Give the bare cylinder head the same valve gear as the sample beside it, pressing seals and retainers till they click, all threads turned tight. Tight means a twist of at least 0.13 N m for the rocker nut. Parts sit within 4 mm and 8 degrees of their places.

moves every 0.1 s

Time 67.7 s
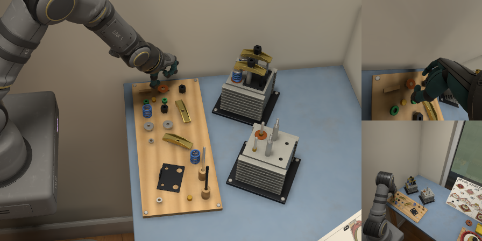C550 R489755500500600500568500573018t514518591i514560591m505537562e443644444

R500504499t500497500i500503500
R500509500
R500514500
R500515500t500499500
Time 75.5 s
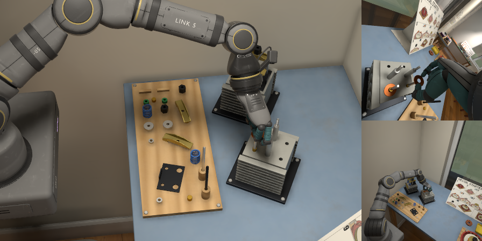C550 R539729434500600500531500405012t514521591i514556592m505537555e452664457

R498502498502500496500
R498502498502500494500
R498502498502500494500
R499503499
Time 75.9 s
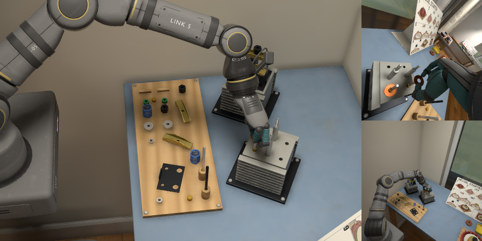C550 R539730434505600502531500405012t514521591i514556592m505537555e449662459

R500504499501500498500
R500505499
R500505499
R500506500
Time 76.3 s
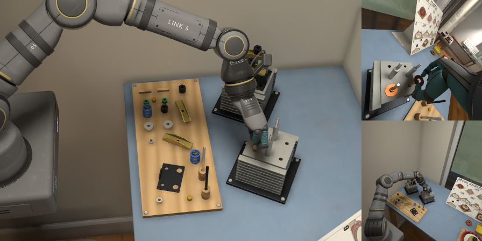C550 R539731434508600503531500405012t514521591i514556592m505537555e449662459

R501508499
R501511499
R500514499
R499516499
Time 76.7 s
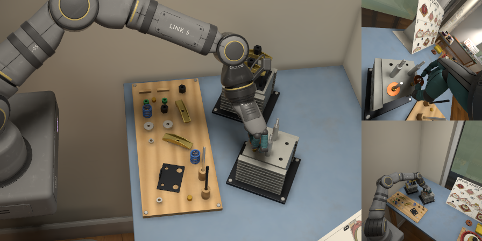C550 R539735434508600503531500405012t514521591i514556592m505537555e450664459

R500516499
R500514499
R500512499
R500509500
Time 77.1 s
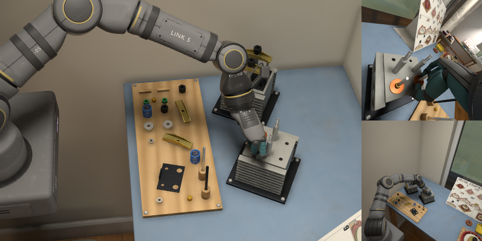C550 R539740434508600503531500405012t514521591i514556592m505537555e451667460

R500507500
hold
R500506499500500500500
hold
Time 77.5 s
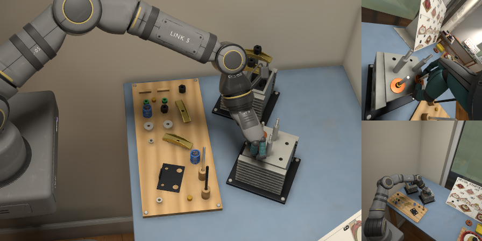C550 R539741434508600503532500405012t514522590i515556592m505537555e451667460

hold
R501506499
hold
hold
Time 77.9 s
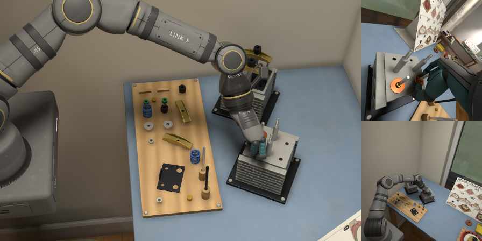C550 R539741434509600503532500405012t513522590i514556592m505537555e451667460

Rt500501500i501495498
Ri500498499
Rt500499500i500501500
Rt500498500
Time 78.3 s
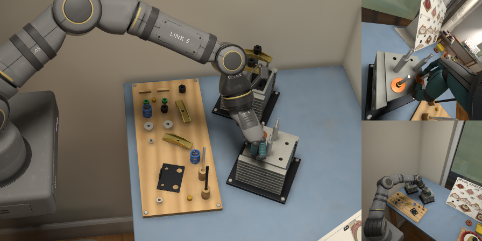C550 R539742434508600503532500405013t513522589i514557591m505537555e451667460

Rt500497500i500502500
Rt500497500i500504500
Ri499504500m500500503
Rt500498501m500500505
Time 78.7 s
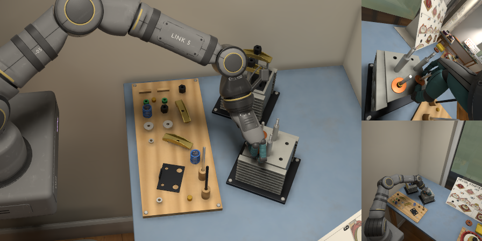C550 R539742434508600503531500405018t513518589i514561591m505537556e451668460

Rm500500505
Rm500500505
hold
hold
Rt500495500i500505500m500500501
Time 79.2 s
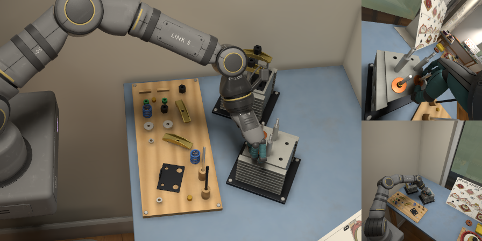C550 R539742434508600503531500405019t513517590i514561591m505537562e451668460

hold
hold
hold
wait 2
R500497499
